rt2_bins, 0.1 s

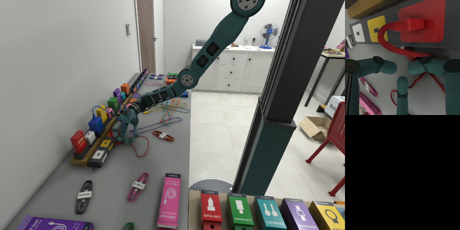R 520 205 20, 5 65 -76, -45 -66 -60, 20, tips 0 -19 136, 16 9 136, -16 9 136. Base. Camera 106 762 580, 24 -81 -53, -96 -30 1

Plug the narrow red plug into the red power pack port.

0 124 130 128 128 128 128 221 128 128 128 128 128 128 128 128 128 128 128 128
